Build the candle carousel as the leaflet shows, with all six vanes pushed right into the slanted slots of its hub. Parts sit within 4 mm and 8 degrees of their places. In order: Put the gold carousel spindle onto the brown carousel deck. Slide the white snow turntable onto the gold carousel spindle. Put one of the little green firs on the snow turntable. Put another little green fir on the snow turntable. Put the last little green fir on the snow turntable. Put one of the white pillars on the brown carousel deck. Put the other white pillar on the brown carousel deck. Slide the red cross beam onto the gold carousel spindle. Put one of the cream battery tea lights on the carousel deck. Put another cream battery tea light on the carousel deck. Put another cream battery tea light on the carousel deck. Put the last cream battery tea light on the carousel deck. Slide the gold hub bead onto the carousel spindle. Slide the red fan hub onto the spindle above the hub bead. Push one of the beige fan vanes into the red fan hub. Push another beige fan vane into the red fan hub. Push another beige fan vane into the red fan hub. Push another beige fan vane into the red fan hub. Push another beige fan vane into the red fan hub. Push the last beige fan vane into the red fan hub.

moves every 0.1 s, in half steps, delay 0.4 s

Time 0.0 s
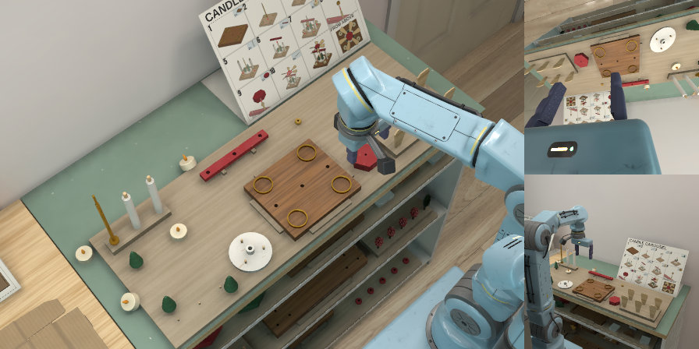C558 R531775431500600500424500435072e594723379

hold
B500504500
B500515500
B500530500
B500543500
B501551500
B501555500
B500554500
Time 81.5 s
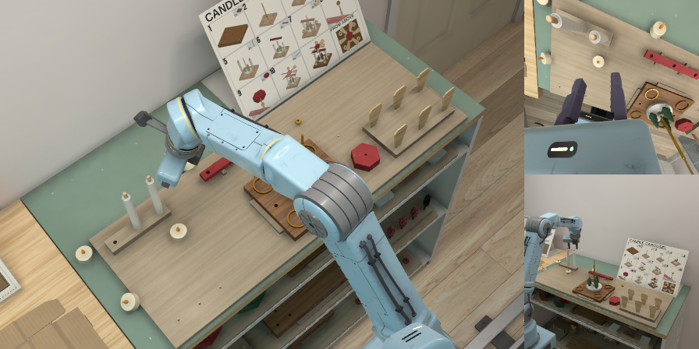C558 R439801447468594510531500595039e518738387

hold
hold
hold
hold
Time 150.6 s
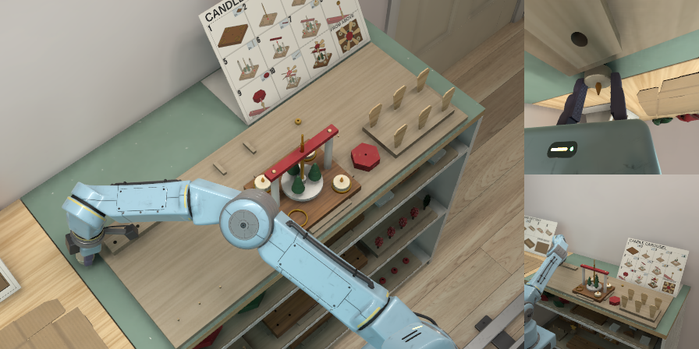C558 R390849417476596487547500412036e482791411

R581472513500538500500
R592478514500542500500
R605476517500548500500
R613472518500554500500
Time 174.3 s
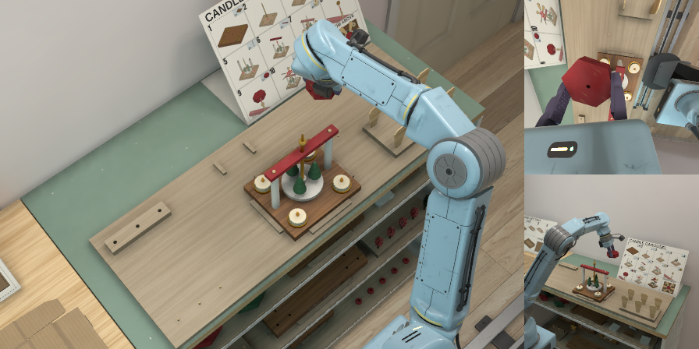C558 R526785480517594530586500450059e571737403

R496520437498490501500
R500528474498496501500
R502522496
R500506497
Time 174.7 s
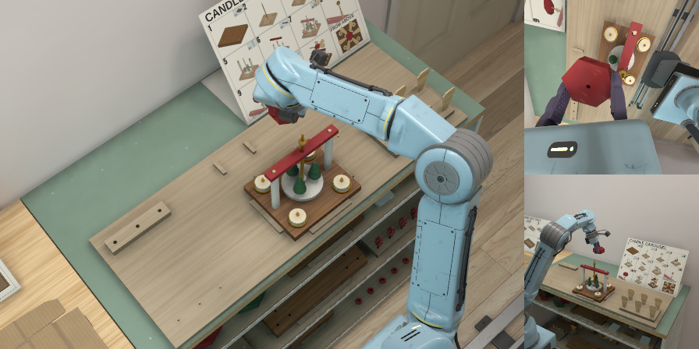C558 R507785463513594532593500463059e565735400

hold
hold
hold
hold
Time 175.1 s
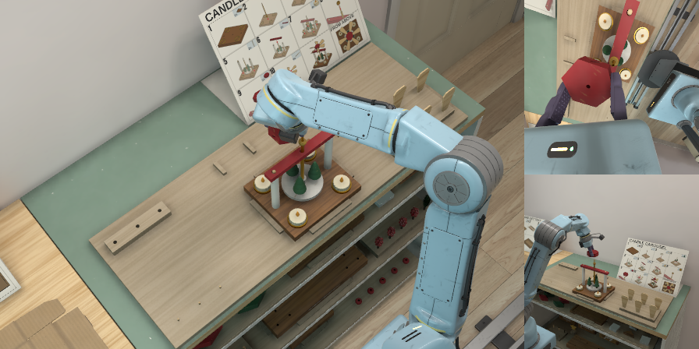C558 R506789457512594532594500466059e567732395

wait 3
R524502502
R544506501
R546510500
R528516501
R514510502
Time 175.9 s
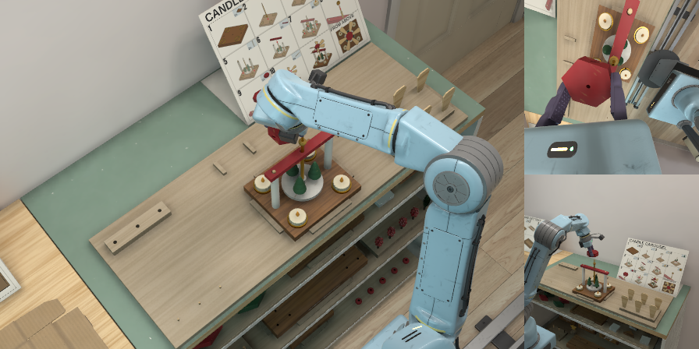C558 R507789457512594532594500466059e567732395

hold
hold
hold
R500502500
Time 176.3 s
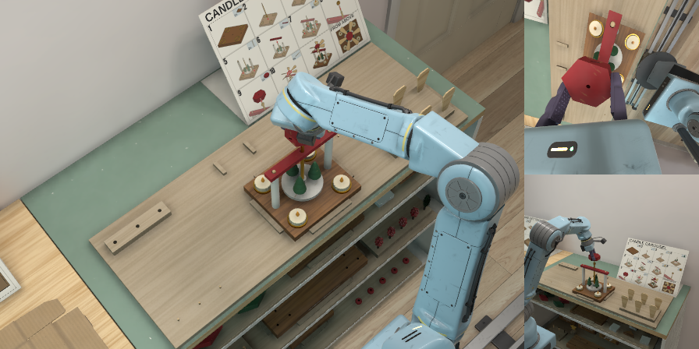C558 R515792457512594532594500466059e572731390

R500506500
R500508500
R500508500
R500508500
R500508500
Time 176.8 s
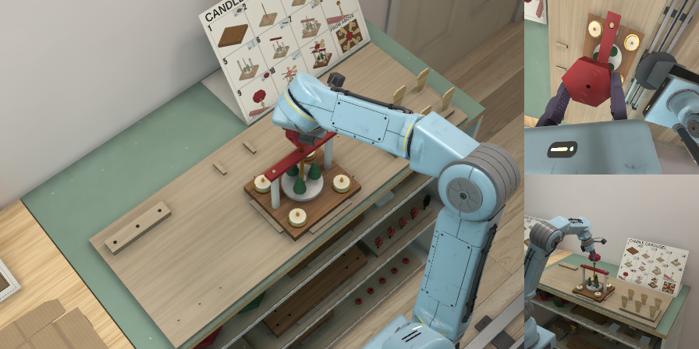C558 R515792457512594532594500466059e572731390

R500510500
R500510500
R500510500
R500510500
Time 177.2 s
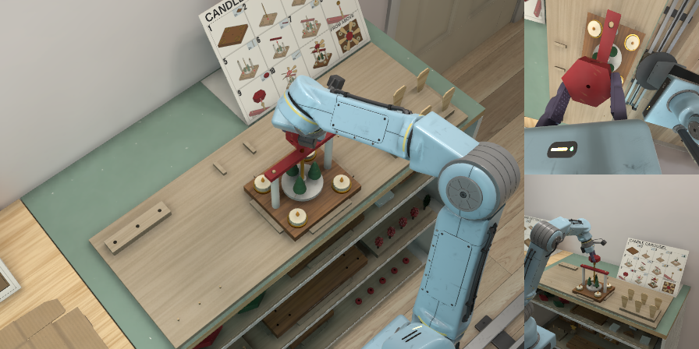C558 R515794457512594532594500466059e572731391

R500510500
R500510500
R500508500
hold
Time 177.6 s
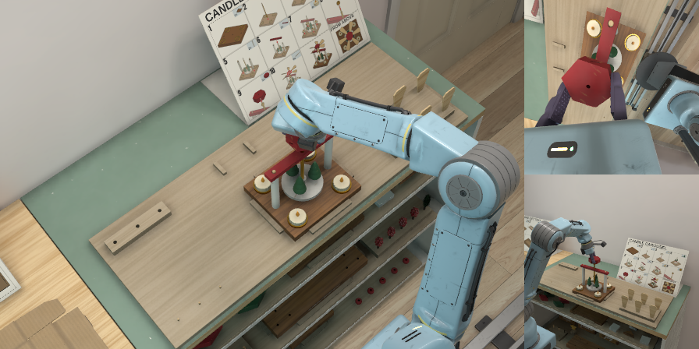C558 R515796457512594532594500466059e573732392

R502502499500500500500
hold
hold
R501504502500500500513
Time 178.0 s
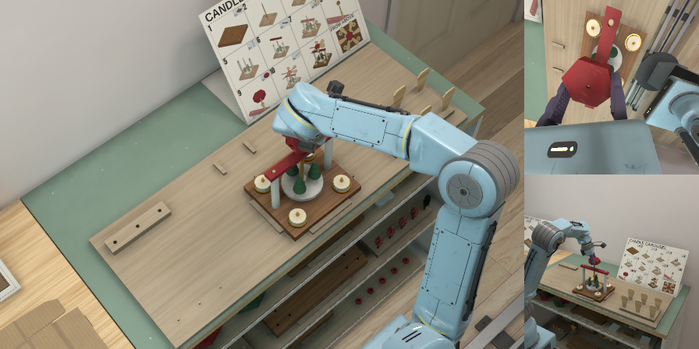C558 R515797457511594533594501466059e573732392

hold
R500502500
hold
hold
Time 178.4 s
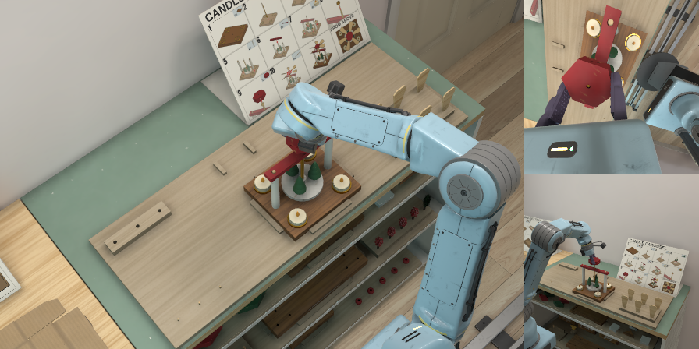C558 R515797457511594533594501466059e573732392

hold
hold
R502492496
R504480492e503496488
R501462484e500492480
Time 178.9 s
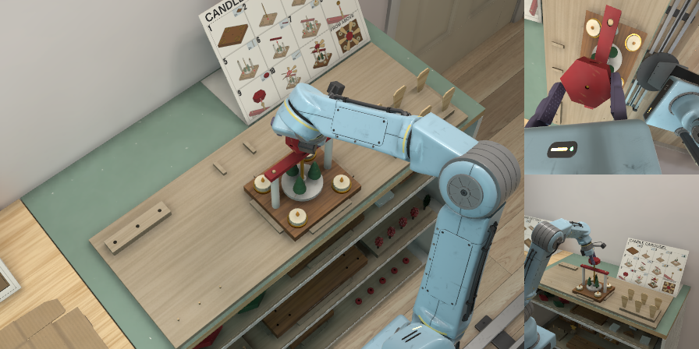C558 R515798457511594533594501466072e573732392

R495452481
R494454482
R496464488
R498480494
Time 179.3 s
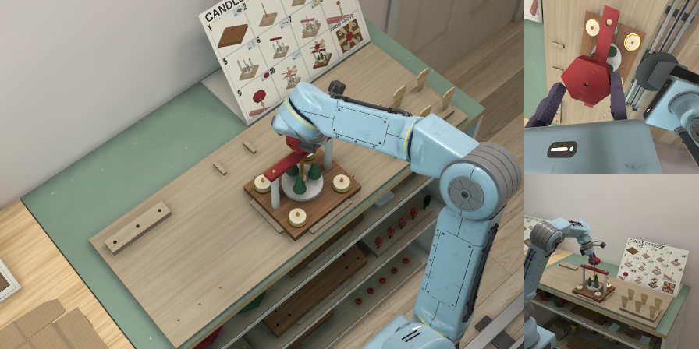C558 R516796456511594533594501466072e573731391

hold
hold
hold
hold
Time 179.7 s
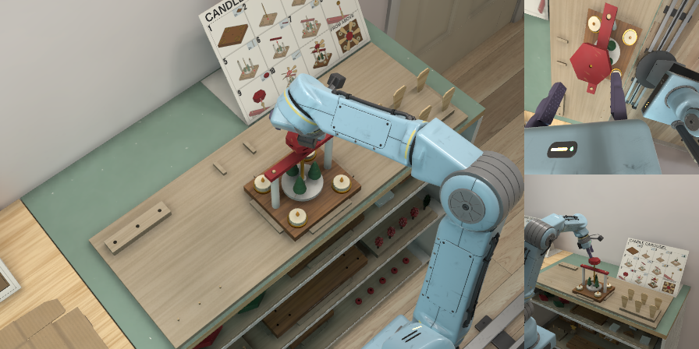C558 R515787453511594533594501466072e572729385

B500496500
B500490500
B500483500
B500476500
B500469501
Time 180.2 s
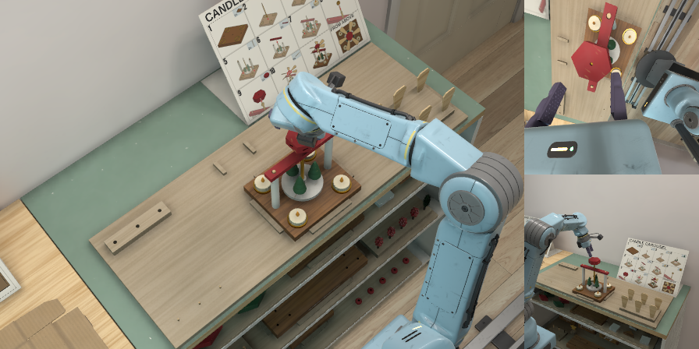C558 R515786453511594533594501466072e572729384

B500462501
B500456500
B499451500
B499447501
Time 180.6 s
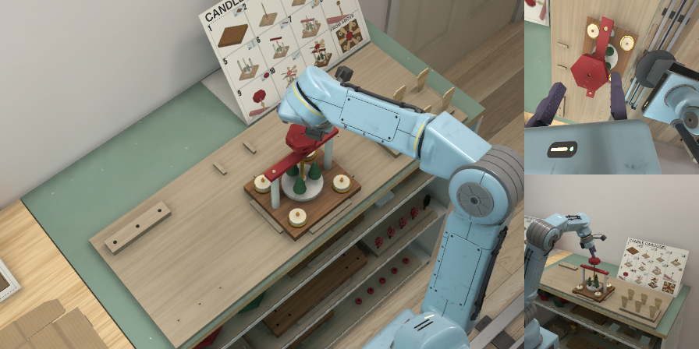C558 R520786457511594533594501466072e577729389

B500443501
B500439501
B499435501
B499434500
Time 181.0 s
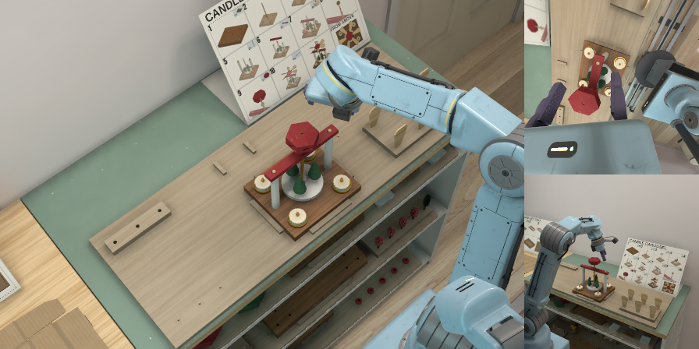C558 R534786469511594533594501466072e591729401

R499500498 B500432500
B499431501
B499430501
B500432501
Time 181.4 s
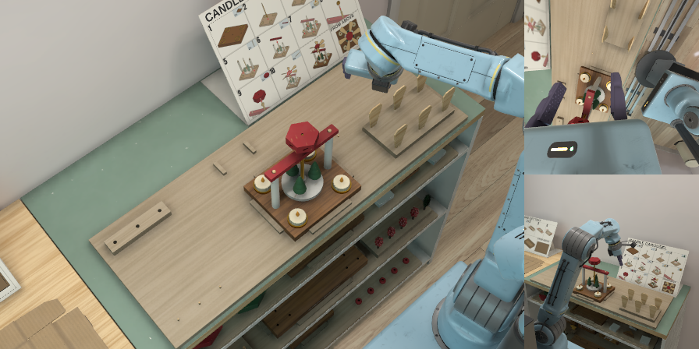C558 R551786484511594533594501466072e611729418

B499434501
B499436501
B499438501
B499442500
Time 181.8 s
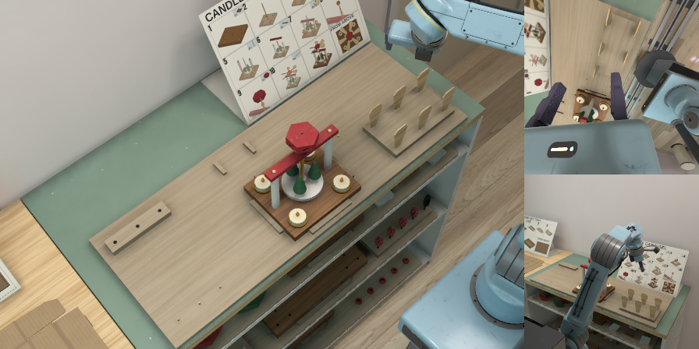C558 R577786505511594533594501466072e635729437

B499446500
B499450501
B500456501
B500462500
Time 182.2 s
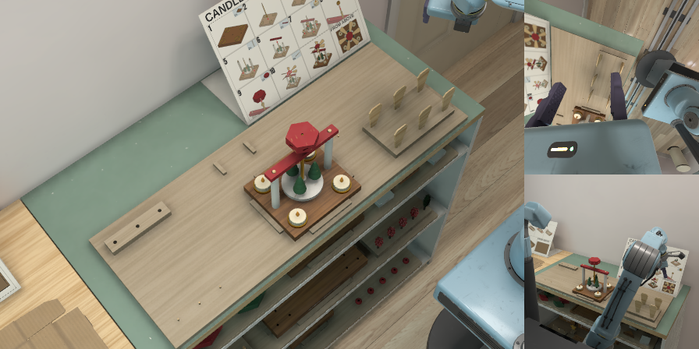C558 R599786524511594533594501467072e656729456

B499468500
B499474500
B500482500
B500489500
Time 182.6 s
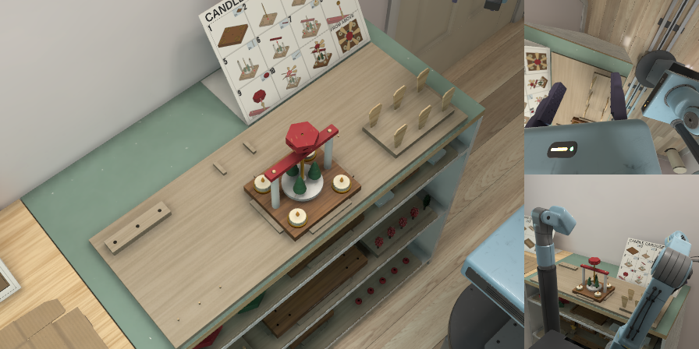C558 R616786538511594533594501467072e673729470

hold
hold
hold
R491504495498514501460
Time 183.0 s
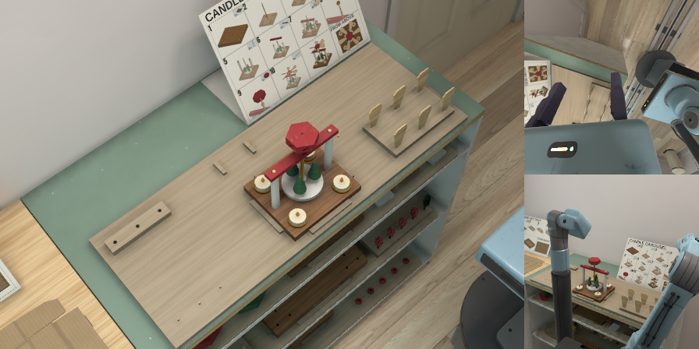C558 R624786545511594533594501467072e682729478

R480508488498530504460
R466514479496546505460
R461518472493558508460
R455520472495564509500
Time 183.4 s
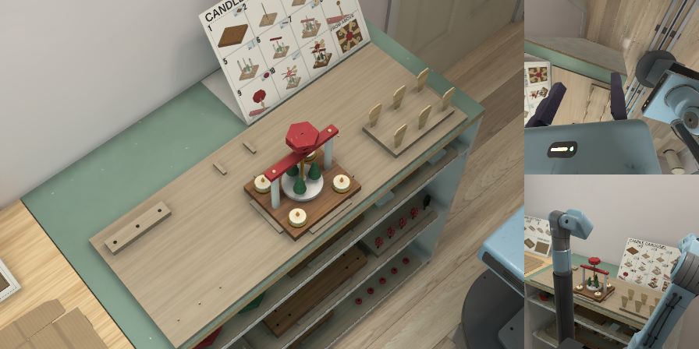C558 R625786546511594533594501467072e683729478

R454520470495566509500
R453518468495566509500e468516537
R452520471495566509500e471516538
R455520472496566508500e471514531
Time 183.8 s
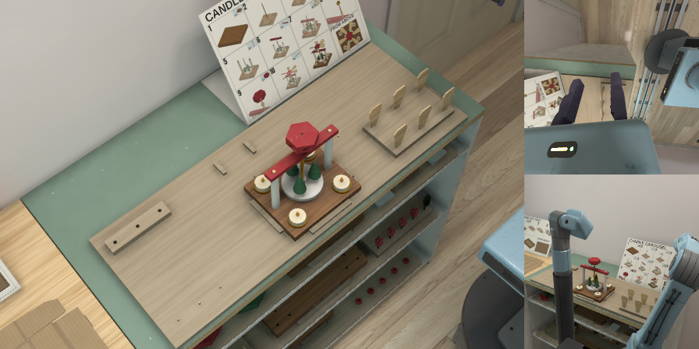C558 R619789541517595525579503438035e676729481

R453520468496566508500
R451520470497566510500
R453518473500566510500
R452518471502566509500
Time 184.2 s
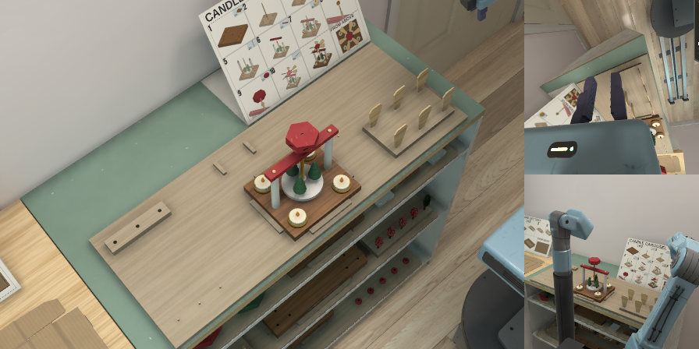C558 R610792536520597514544504410022e669732489

R451520473503564510500
R451520473505564509500e479506506
R452518474505566509500e478506504
R450518475505566509500e476502498
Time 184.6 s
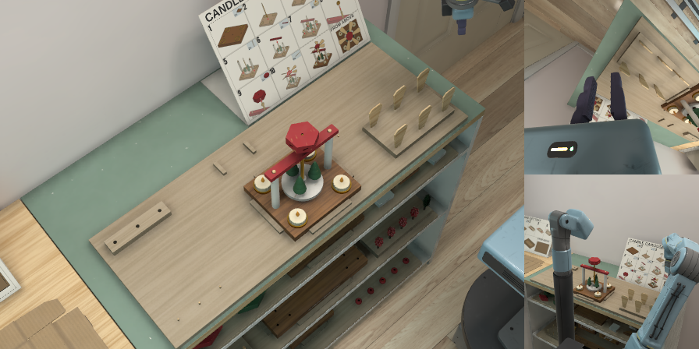C558 R598797528516599501488503401022e662734493

R452518474506566508500e474502495
R452518474508566507500
R452520474508568507500
R453518476509566505500
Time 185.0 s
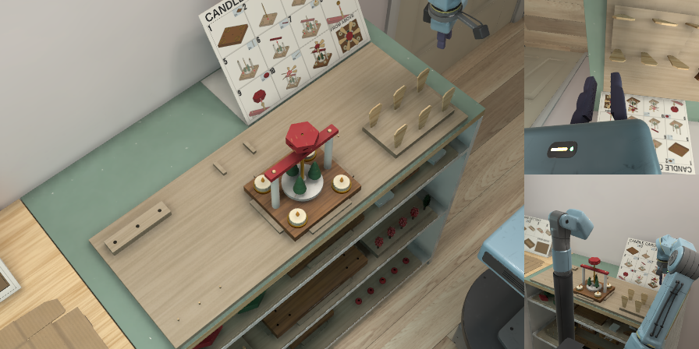C558 R587801522509600498442503418022e657736494

R453518476508564504500
R453518476510566503500
R453518476510568500500e457510493
R455518474510566500500
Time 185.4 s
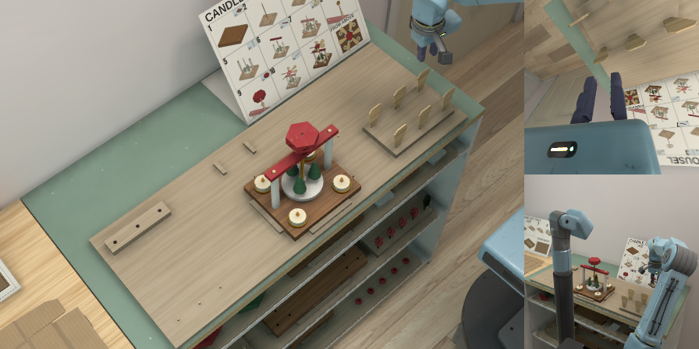C558 R578805517504600500413503452022e650736492

R455518474510566500500
R455518474510566500500
R455518474509566498500
R456522476509562498500
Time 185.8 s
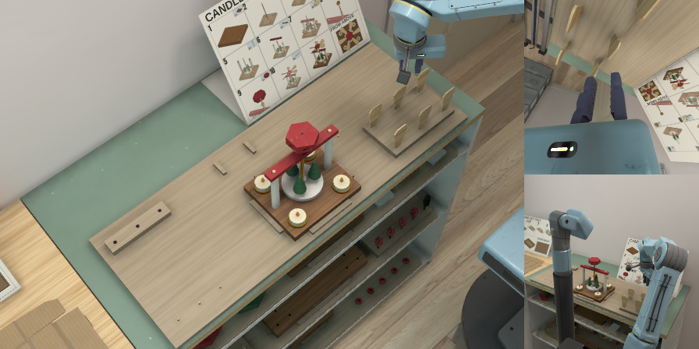C558 R566810511504600506400503506022e641738490

R462526477509556498500
R475532484507538499500
R488532494503518500500e483514508
R497520500e494510512
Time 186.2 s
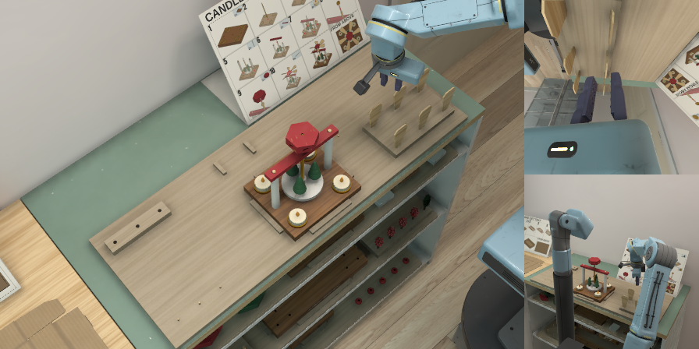C558 R556814506509599510416502554022e629741487

hold
R502500499
hold
R500500500
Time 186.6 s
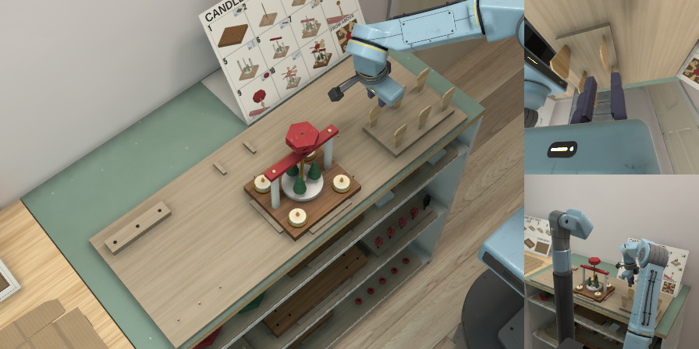C558 R550820502513598511436500577022e621745486

hold
hold
hold
hold
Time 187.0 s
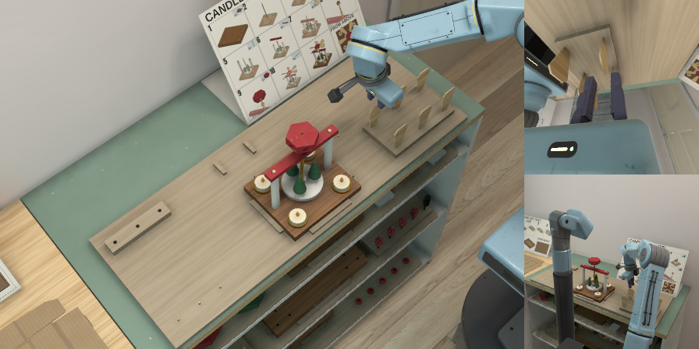C558 R550821502513598511436500577022e621746487

hold
Re495494484
Re493492472
Re495492474
Re494494479
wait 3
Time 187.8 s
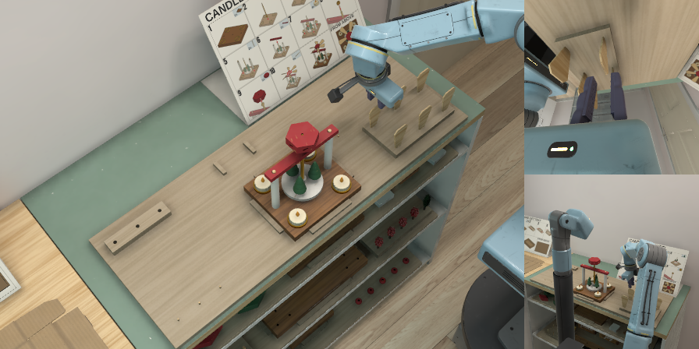C558 R550821502513598511436500577022e620745484

hold
hold
R502514499
R504530495
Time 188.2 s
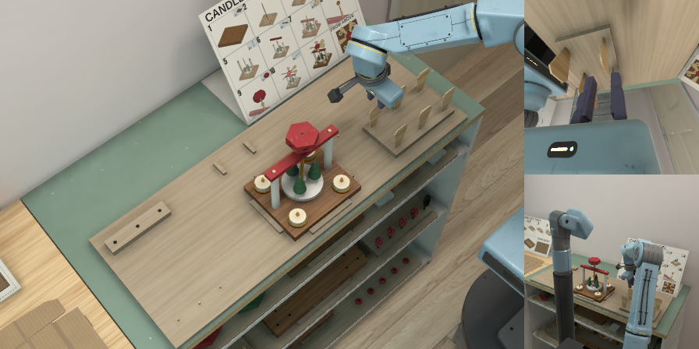C558 R550821502513598511436500577022e619744481

R504542495
R504544495
R503538498
R502530499
R500520497
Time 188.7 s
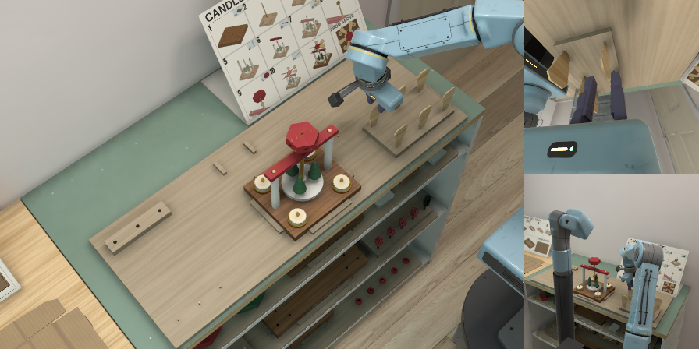C558 R551825502513598511436500577022e619745481

R502512496
hold
hold
R500500500500500500478
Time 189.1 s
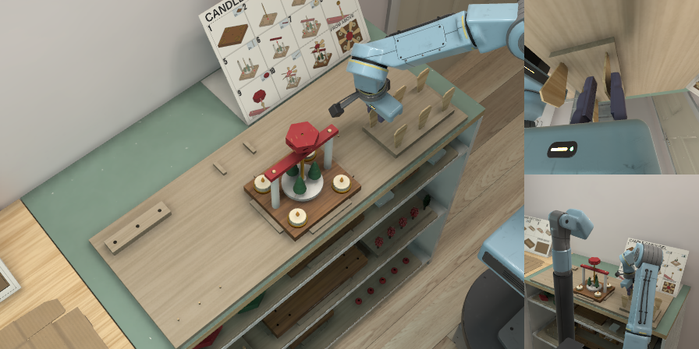C558 R551833501514598511436500577022e617746483

hold
hold
hold
hold
